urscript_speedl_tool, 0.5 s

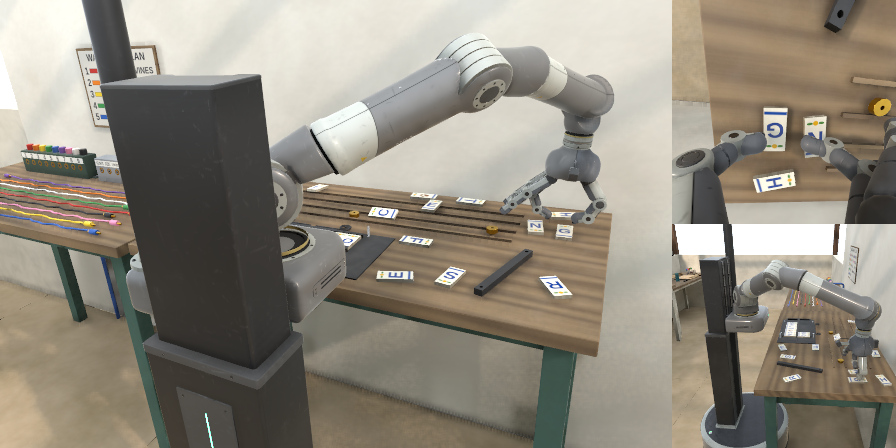R 497 483 1119, -8 100 3, -90 -9 42, 41, tips 0 -33 158, 30 124 157, 0 31 161, -30 125 157. Base. Camera 1382, -2 38 92, 100 6 0

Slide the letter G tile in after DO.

speedl(in_tool([-0.005, -0.012, 0.022, 0.00, 0.00, 0.00]), a=5)
rq_move(186)
set_thumb([0.000, 0.000, 0.000])
set_index([0.000, 0.000, 0.000])
set_middle([0.000, 0.000, 0.000])
set_ring([0.000, 0.000, 0.000])
set_base([0.000, 0.000, 0.000])
